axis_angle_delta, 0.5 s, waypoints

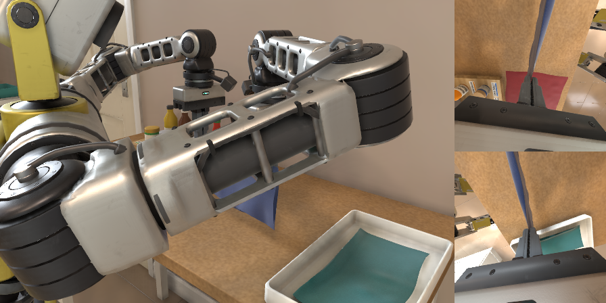R 396 30 177, 0 0 -100, 96 27 0, 2. L 336 248 176, 0 0 -100, -96 -27 0, 2. Base. Camera 74 -524 426, 37 87 -33, 92 -39 0

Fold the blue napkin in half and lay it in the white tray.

right position: -0.7 0.5 1.1; rotation: 0.00 0.02 -1.00 5.9; gripper: 0.0
left position: 1.7 1.1 1.1; rotation: 0.03 0.01 -1.00 5.9; gripper: 0.5
